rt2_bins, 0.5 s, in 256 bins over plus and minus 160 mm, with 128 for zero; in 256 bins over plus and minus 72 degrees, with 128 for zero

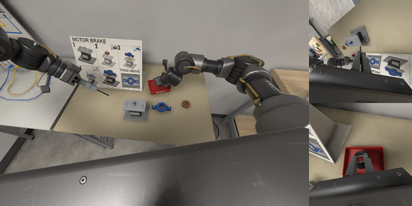R 601 -109 927, 61 18 -77, 28 -96 0, 21. L 466 214 1078, -9 -60 -80, 74 49 -45, 5. Base. Head -8 59. Camera 117 -9 1466, 51 -8 -86, -15 -99 0

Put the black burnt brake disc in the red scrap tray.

0 129 126 102 128 128 128 255 128 128 128 128 128 128 255 128 128 128 128 128
